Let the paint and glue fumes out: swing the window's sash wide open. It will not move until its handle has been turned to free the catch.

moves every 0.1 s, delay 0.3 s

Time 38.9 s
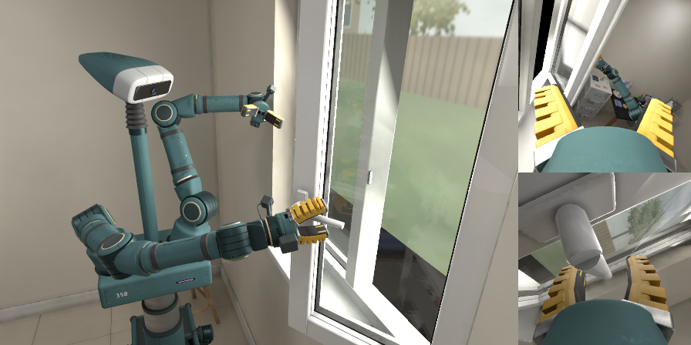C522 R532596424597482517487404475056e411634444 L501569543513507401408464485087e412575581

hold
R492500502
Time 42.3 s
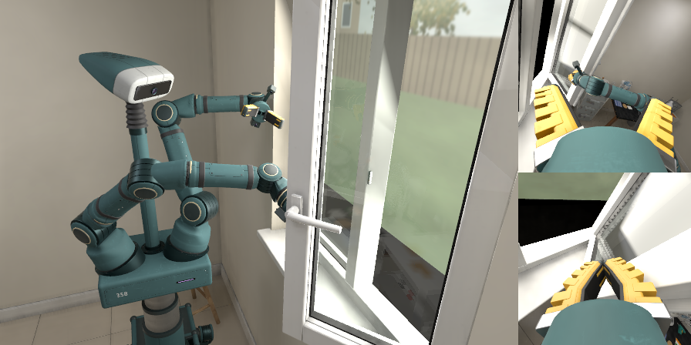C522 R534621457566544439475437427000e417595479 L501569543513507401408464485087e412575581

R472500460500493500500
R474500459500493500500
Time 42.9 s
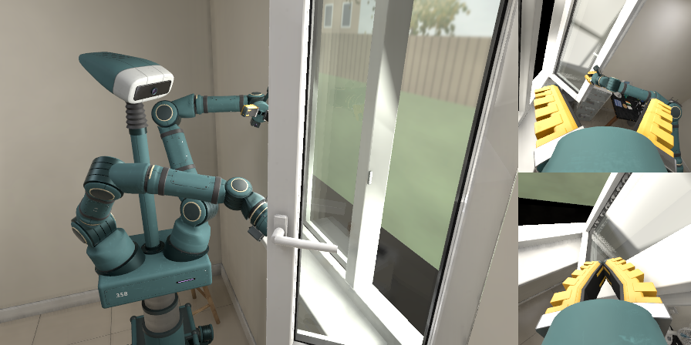C522 R517621434575544450486436424000e397590463 L501569543513507401408464485087e412575581

R485500460500494500500
R489500466500495500500
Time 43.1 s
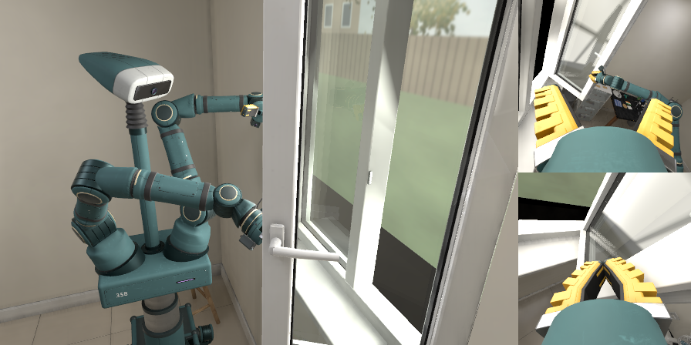C522 R513621425577544454490436423000e392591459 L501569543513507401408464485087e412575581

R492500470500496500500
R494500475500496500500
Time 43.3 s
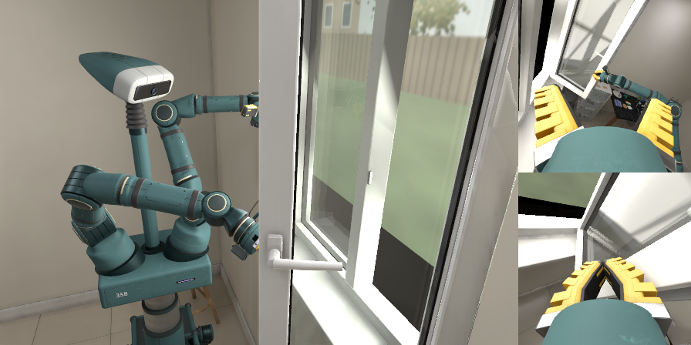C522 R510621417579544458494436423000e388593454 L501569543513507401408464485087e412575581

R495500478500497500500
R497500482500497500500
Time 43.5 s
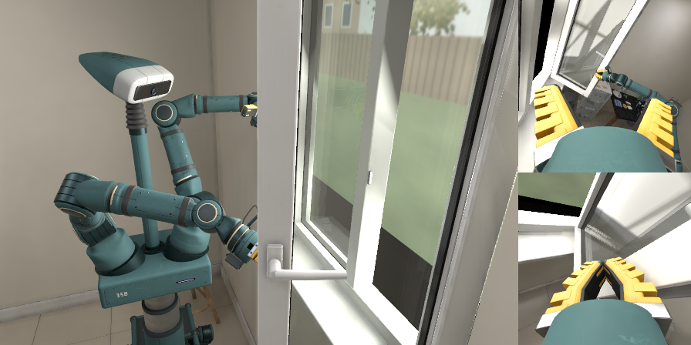C522 R508621410581544460497436423000e387597450 L501569543513507401408464485087e412575581

R498500484500498500500
R498500487500498500500
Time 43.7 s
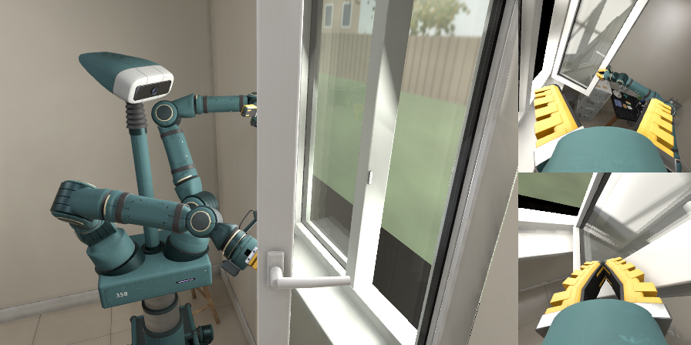C522 R507621406582544462499436423000e386600447 L501569543513507401408464485087e412575581

R498500489
R499500493
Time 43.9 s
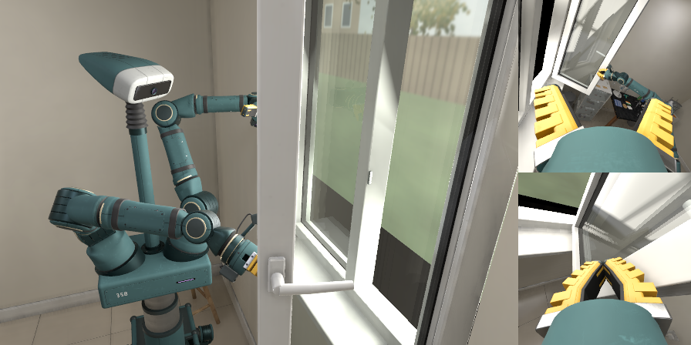C522 R507621402582544464500436423000e386603445 L501569543513507401408464485087e412575581

hold
hold
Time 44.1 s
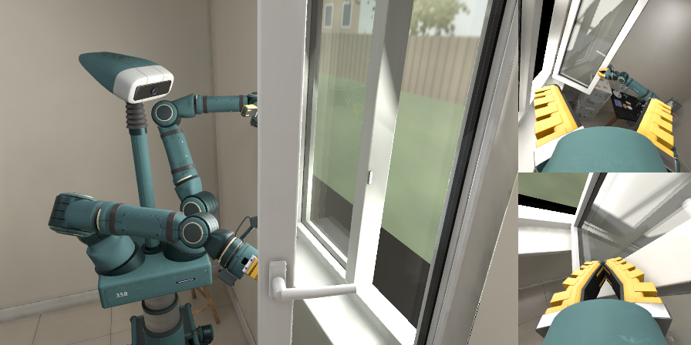C522 R506621400583544465501436423000e386605444 L501569543513507401408464485087e412575581

hold
hold
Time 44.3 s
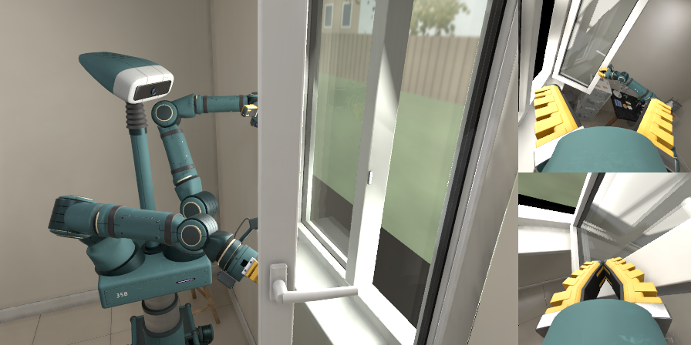C522 R506621399583544465501436423000e386606443 L501569543513507401408464485087e412575581

R495500506
R489500512500500500540
R480498516500500500540
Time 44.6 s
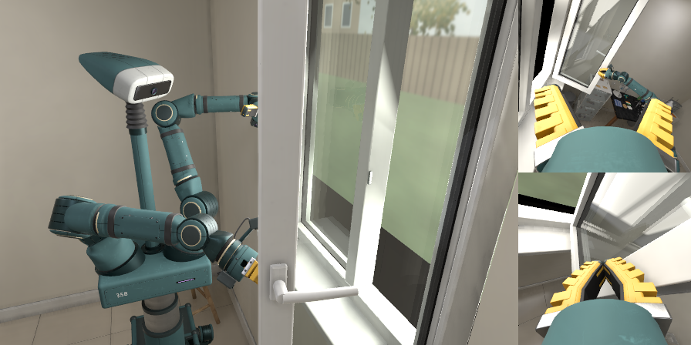C522 R506621399583544465501436423000e386606443 L501569543513507401408464485087e412575581

R472497517500500500540
R464497516500500500540
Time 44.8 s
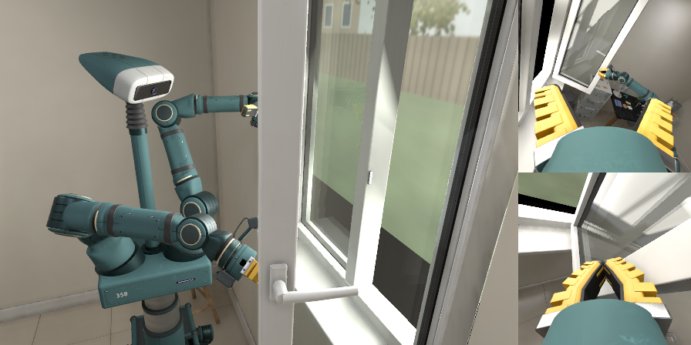C522 R504621401583544465501436423000e383603444 L501569543513507401408464485087e412575581

R459497514500499500540
R460496511501499500540
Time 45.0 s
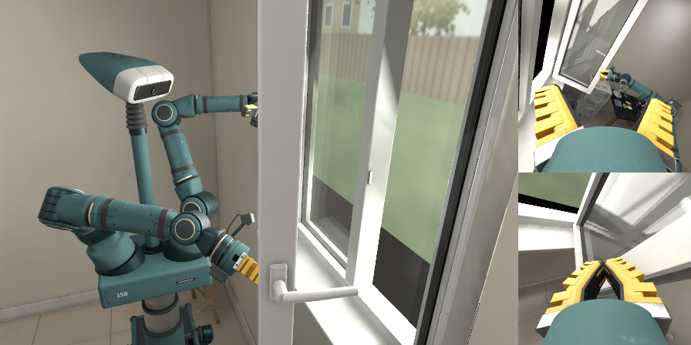C522 R498620405583544465501436423016e377598446 L501569543513507401408464485087e412575581

R466497508501500500531
R475498505
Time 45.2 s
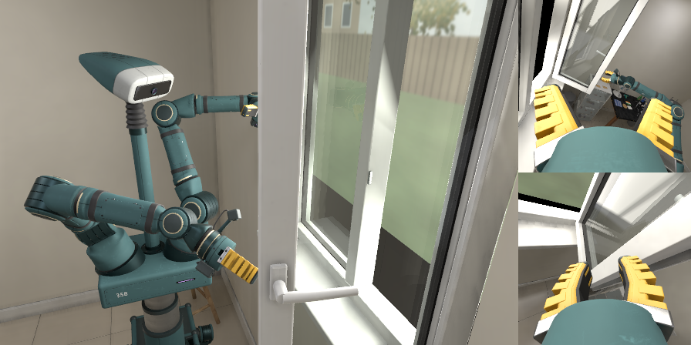C522 R489620408583543465501436423056e368593449 L501569543513507401408464485087e412575581

R483498503
R491499501
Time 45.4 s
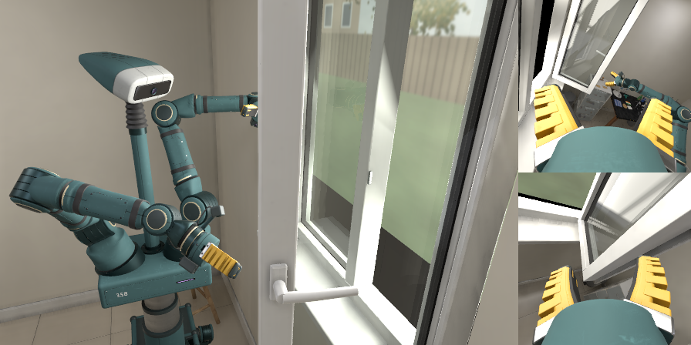C522 R482619410583543465501437423087e361589451 L501569543513507401408464485087e412575581

hold
hold
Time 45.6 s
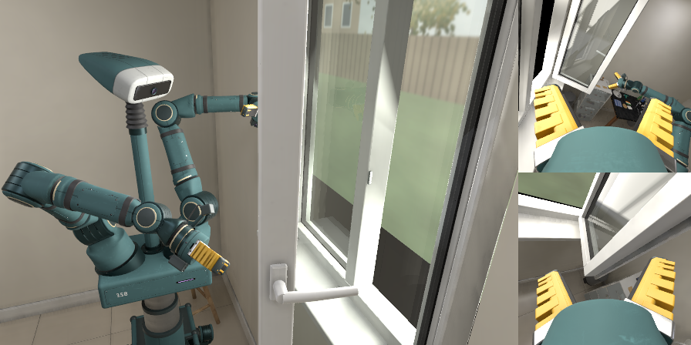C522 R478618411583543465500437423087e357588453 L501569543513507401408464485087e412575581

hold
hold
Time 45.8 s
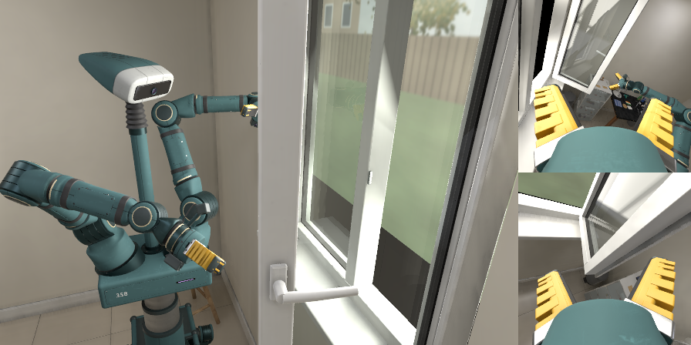C522 R477618411583544465501437423087e356588453 L501569543513507401408464485087e412575581

hold
hold
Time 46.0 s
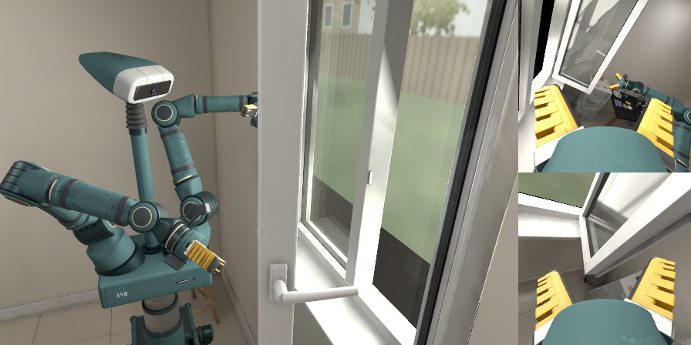C522 R477618411583544465501437423087e356588453 L501569543513507401408464485087e412575581

hold
hold
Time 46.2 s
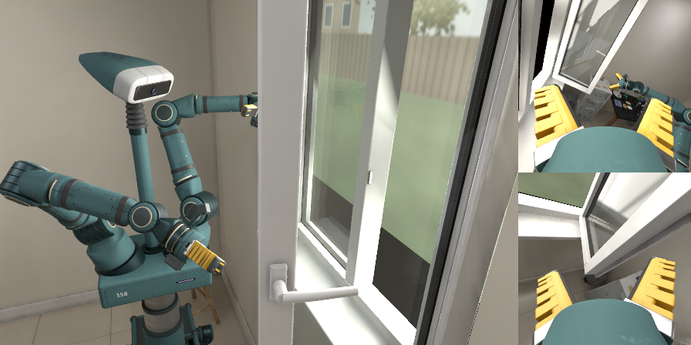C522 R477618411583544465501437423087e356588453 L501569543513507401408464485087e412575581

hold
hold
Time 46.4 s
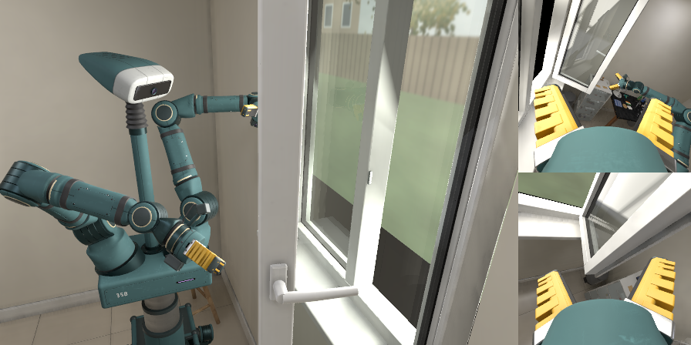C522 R477618411583544465501437423087e356588453 L501569543513507401408464485087e412575581

hold
hold
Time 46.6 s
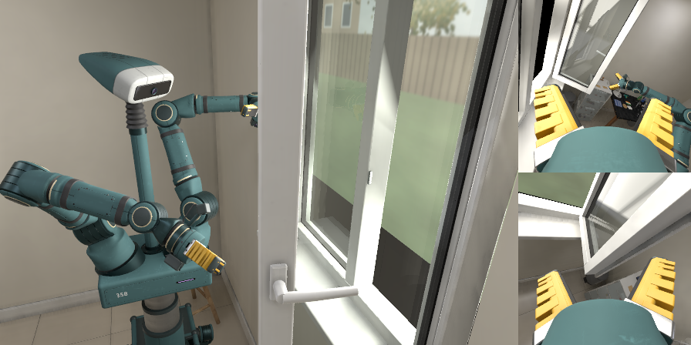C522 R477618411583544465501437423087e356588453 L501569543513507401408464485087e412575581

done
